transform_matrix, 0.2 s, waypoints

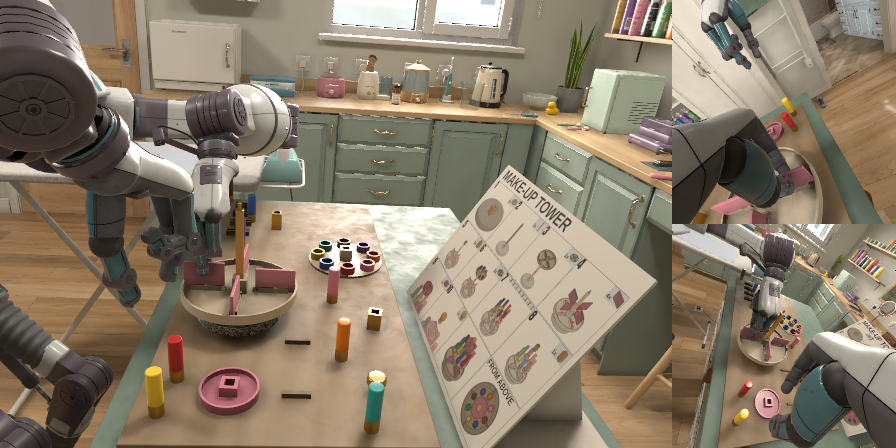R 621 -307 1062, 0 0 -100, 22 97 0, 19, tips 21 30 153, 23 85 155, 9 55 93. L 553 -49 940, 3 -6 -100, -42 91 -7, 0, tips 22 -49 153, 25 -69 154, 9 -56 78. Camera 907 -739 1343, -19 90 -39, 97 23 7
right matrix: -0.975 0.224 0.001 0.621 0.224 0.975 0.004 -0.307 0.000 0.005 -1.000 1.062; gripper: 0.019; thumb: 0.021 0.030 0.153; index: 0.023 0.085 0.155; middle: 0.009 0.055 0.093
left matrix: -0.909 -0.417 0.028 0.553 -0.417 0.907 -0.061 -0.049 0.000 -0.067 -0.998 0.940; gripper: 0.000; thumb: 0.022 -0.049 0.153; index: 0.025 -0.069 0.154; middle: 0.009 -0.056 0.078

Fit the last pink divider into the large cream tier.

right matrix: -0.975 0.221 -0.001 0.620 0.221 0.975 0.006 -0.307 0.003 0.005 -1.000 1.063; index: 0.023 0.086 0.155
left matrix: -0.909 -0.416 0.028 0.553 -0.417 0.907 -0.061 -0.048 0.000 -0.067 -0.998 0.938; thumb: 0.024 -0.058 0.150; index: 0.026 -0.060 0.151
